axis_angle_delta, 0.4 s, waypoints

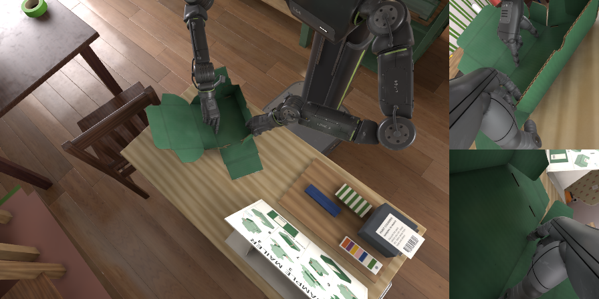R 540 -81 14, 29 -10 -95, 30 95 -1, 61, tips 13 -11 103, 13 89 104, 6 37 62, -8 33 55, -18 33 50. L 439 83 43, 5 -5 -100, -73 68 -7, 18, tips 14 -18 91, 14 -61 91, 5 -36 63, -8 -34 56, -18 -33 50. Base. Camera 779 454 1071, -17 -36 -92, -75 65 -11

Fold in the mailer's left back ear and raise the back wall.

right position: -0.1 3.9 0.0; rotation: 0.04 0.00 1.00 9.9; gripper: 6.0; thumb: 0.0 0.1 0.0; index: 0.0 0.0 0.0; middle: 0.0 0.0 0.0; ring: 0.0 0.0 0.0; little: 0.0 0.0 0.0
left position: -2.5 2.1 -0.1; rotation: 0.49 0.54 0.68 0.1; gripper: 1.8; thumb: 0.0 0.0 0.0; index: 0.0 0.0 0.0; middle: 0.0 0.0 0.0; ring: 0.0 0.0 -0.1; little: 0.0 0.0 0.0
base: 0.0 0.0 0.0
